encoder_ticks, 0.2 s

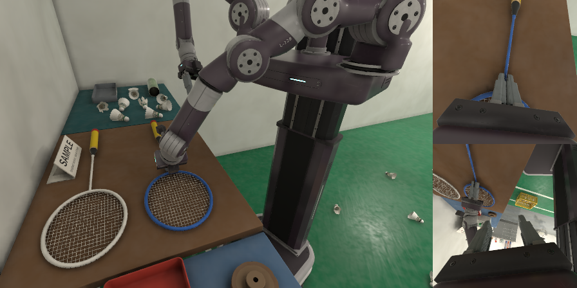R joints 79 49 8 126 34 43 150, 173 -327 224, 26 67 -70, -94 2 -33, 58. L joints -37 87 25 36 69 41 49, 380 -228 22, -22 -60 -77, -94 35 -1, 6. Torso joints 884. Base. Camera 691 355 490, -58 -64 -50, -74 67 2
2946,2604,2142,3484,2436,2536,3752,58,1624,3040,2337,2454,2828,2514,2605,6,884,0,0,2048

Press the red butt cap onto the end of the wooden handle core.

2945,2603,2142,3485,2437,2537,3753,58,1622,3050,2332,2449,2825,2511,2609,0,883,0,0,2048
